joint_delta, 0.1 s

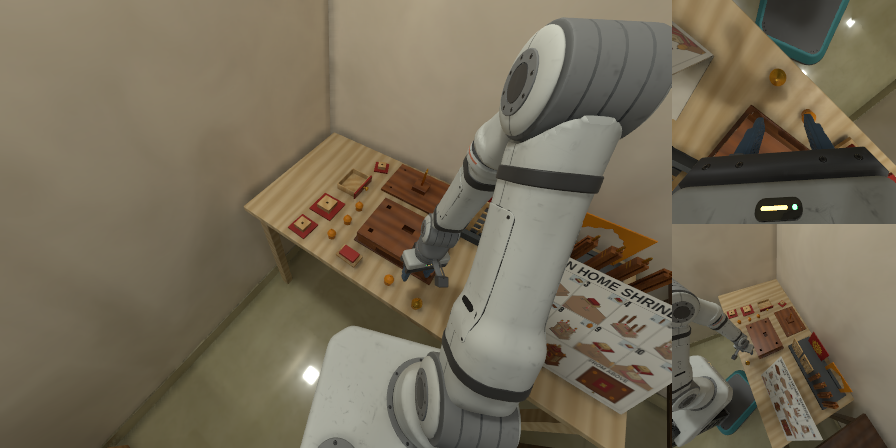R joints -6 29 142 0 9 -20, 381 35 114, -1 0 -100, -43 90 0, 56. Torso joints 537. Base. Camera 0 175 819, 57 15 -81, 26 -97 0

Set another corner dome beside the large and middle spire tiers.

R496504495491504513500 B510496558
